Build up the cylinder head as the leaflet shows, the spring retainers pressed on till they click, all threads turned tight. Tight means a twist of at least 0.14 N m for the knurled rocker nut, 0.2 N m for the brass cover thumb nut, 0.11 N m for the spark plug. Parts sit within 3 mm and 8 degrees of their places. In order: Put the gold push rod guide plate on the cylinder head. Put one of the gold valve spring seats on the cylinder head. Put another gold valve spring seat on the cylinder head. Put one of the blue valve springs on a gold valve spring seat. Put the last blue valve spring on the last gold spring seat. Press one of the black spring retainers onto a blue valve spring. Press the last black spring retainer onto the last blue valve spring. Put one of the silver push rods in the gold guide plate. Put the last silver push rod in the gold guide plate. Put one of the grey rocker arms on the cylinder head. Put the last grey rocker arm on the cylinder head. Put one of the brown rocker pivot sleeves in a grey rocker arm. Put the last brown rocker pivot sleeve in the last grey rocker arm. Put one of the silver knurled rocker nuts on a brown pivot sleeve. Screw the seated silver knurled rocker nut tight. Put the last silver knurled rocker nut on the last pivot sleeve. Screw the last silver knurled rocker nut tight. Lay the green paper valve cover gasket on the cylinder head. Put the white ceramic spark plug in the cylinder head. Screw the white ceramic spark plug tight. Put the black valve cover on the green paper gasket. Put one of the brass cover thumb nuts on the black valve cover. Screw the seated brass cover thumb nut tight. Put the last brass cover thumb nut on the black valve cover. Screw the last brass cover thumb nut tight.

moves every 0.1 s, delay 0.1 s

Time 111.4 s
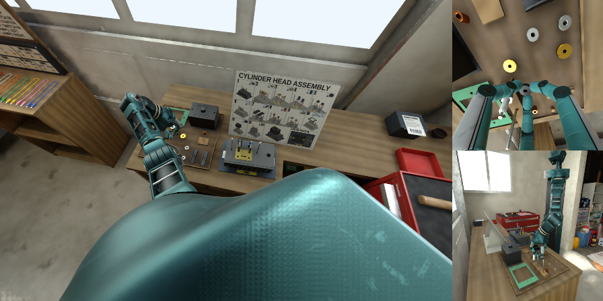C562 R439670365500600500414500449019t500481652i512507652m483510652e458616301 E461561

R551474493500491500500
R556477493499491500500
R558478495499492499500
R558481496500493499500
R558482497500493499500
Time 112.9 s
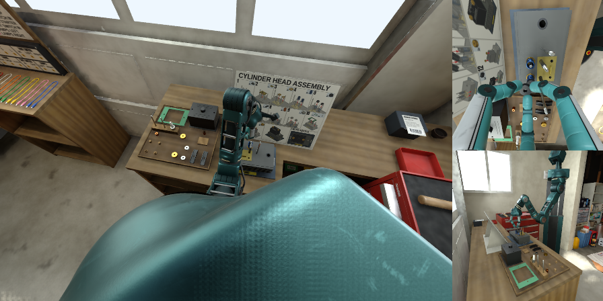C562 R524645347500600500435501424018t500481652i512507652m483510652e503635290 E461561

R513498494m503499499
Rm503499499
R500500500500500499500m503499499
R499500500m503499499
Rm503499499
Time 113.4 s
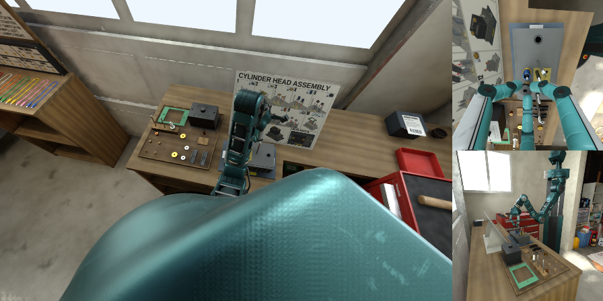C562 R530644345501600500436500423018t500481652i512507652m483510652e507635289 E461561

Rm503499499
Rm503499499
Rm503499499
R500501500m503499499
R501506499m503499499
R501512498m503499499
R501516498m503499499
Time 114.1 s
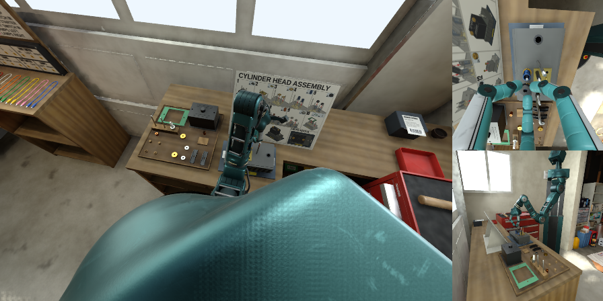C562 R530646345501600500436500423018t500481652i512507652m483510652e507636288 E461561

R501516499m503499499
R500516499m503499499
R500516500m503500499
R500515500m503500499
R500512500m503500499
